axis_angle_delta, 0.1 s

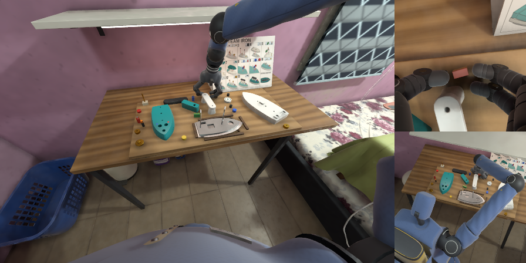R 823 -22 35, 24 11 -96, 9 -99 -10, 32, tips 0 -28 159, 15 27 160, -15 27 160. Base. Head 3 48. Camera 135 0 479, 67 3 -75, 5 -100 0

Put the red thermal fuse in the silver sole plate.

position: 0.0 0.0 -0.7; rotation: -0.81 0.57 0.14 0.4; gripper: 3.2; thumb: 0.0 0.0 0.0; index: 0.0 -0.1 0.0; middle: 0.0 -0.1 0.0
base: 0.0 0.0 0.0
head: 0.0 -0.1
